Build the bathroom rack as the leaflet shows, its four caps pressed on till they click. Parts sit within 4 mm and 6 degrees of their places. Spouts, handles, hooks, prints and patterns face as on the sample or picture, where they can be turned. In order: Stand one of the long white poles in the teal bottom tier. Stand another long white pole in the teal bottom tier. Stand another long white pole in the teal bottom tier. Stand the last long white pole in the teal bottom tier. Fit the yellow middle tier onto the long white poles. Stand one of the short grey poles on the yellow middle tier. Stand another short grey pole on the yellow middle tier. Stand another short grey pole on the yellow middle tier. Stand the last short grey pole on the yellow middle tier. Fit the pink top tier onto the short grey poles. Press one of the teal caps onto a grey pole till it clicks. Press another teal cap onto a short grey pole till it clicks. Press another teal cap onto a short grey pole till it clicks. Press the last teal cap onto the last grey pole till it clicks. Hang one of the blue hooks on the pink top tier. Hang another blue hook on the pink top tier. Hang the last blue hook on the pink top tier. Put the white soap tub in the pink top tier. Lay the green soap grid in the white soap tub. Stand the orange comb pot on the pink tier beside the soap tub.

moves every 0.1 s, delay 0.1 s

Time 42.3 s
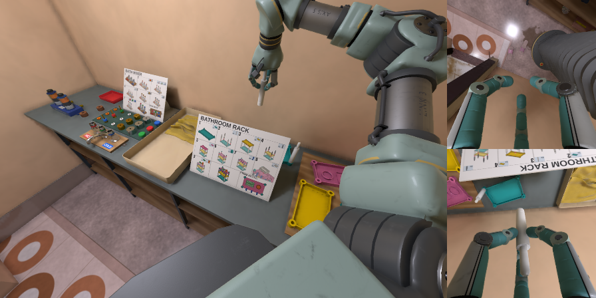C545 R539561394513593534450477583017t500485646i516509646m486508646e588520332 L396579251501600500588500547034t500525646i521488647m479488647e361540195 E472545

hold
hold
hold
hold
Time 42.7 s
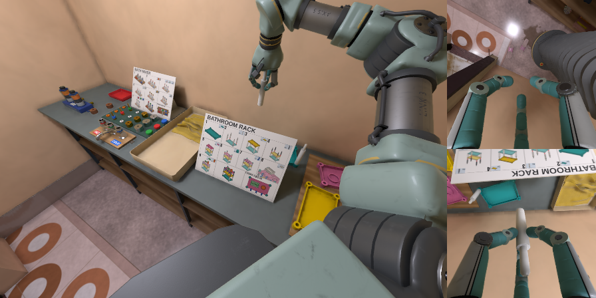C546 R539561394513593534450477583017t500485646i516509646m486508646e587520332 L396578251500600500589500547034t500525646i521488647m479488647e360540195 E472545

hold
hold
hold
hold
